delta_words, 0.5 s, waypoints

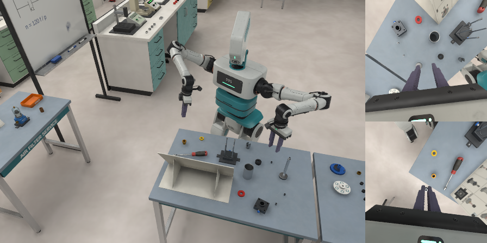R -24 1120 1364, -14 99 -2, 18 0 -98, 9. L 481 1097 1032, 2 100 0, -54 1 84, 39. Base. Camera 1348, -2 65 76, 100 3 0

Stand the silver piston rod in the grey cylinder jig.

R right 0 close 9 L right 88 down 11 near 13 ccw 11 tipleft 1 B500500500
